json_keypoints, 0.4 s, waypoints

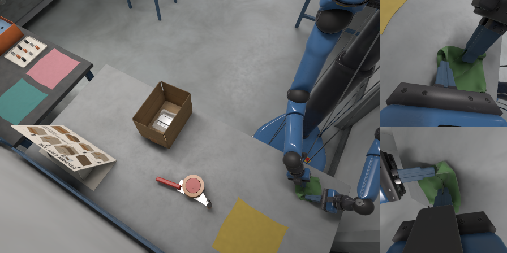R 497 31 31, 2 54 -84, 19 -83 -53, 2. L 544 80 21, 8 -67 -74, -98 -18 5, 0. Base. Camera 962 -274 1239, -35 -25 -90, -50 86 -5
{"right": {"points": [495.6, -33.5, 132.3, 495.4, 40.3, 37.0, 499.6, 22.1, 25.5]}, "left": {"points": [533.4, 159.9, 109.6, 533.7, 77.7, 21.6, 553.4, 81.3, 20.6]}, "base": [0.0, 0.0, 0.000]}

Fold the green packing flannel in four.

{"right": {"points": [496.4, -35.4, 132.1, 496.2, 37.5, 36.3, 500.0, 20.9, 25.8]}, "left": {"points": [533.0, 158.8, 106.5, 533.3, 76.8, 18.3, 552.9, 80.4, 17.3]}}
